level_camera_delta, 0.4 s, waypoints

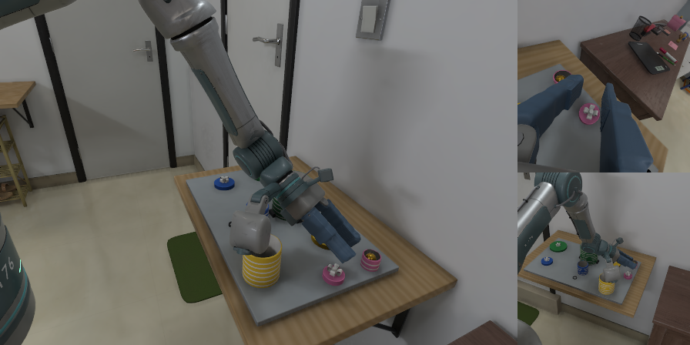R 176 385 429, 68 56 -48, -53 -9 -84, 34. Camera 477, 2 46 89, 100 -4 0

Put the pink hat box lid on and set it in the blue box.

R490515495501502501500
